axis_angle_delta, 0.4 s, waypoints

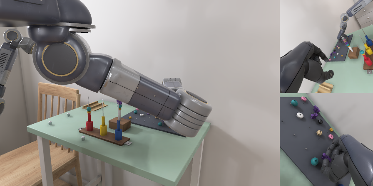R 613 -239 14, 2 1 -100, 94 33 2, 0, tips 17 35 106, 19 55 108, 6 43 71, -10 40 63, -21 39 57. L 399 184 242, 25 -36 -90, -51 74 -44, 14, tips 15 -27 125, 15 -68 126, 6 -44 74, -10 -40 66, -22 -39 60. Base. Camera -215 -558 391, 84 47 -26, 49 -87 2

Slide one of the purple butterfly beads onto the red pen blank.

right position: -1.5 1.7 6.7; gripper: 0.0; thumb: 0.0 0.6 -0.3; index: 0.1 -0.6 -0.3; middle: 0.0 0.0 -0.5; ring: 0.0 0.0 -0.5; little: 0.0 0.1 -0.4
left position: 0.0 0.0 0.0; gripper: 1.4; thumb: 0.0 0.0 0.0; index: 0.0 0.0 0.0; middle: 0.0 0.1 0.0; ring: 0.0 0.0 0.0; little: 0.0 0.0 0.0
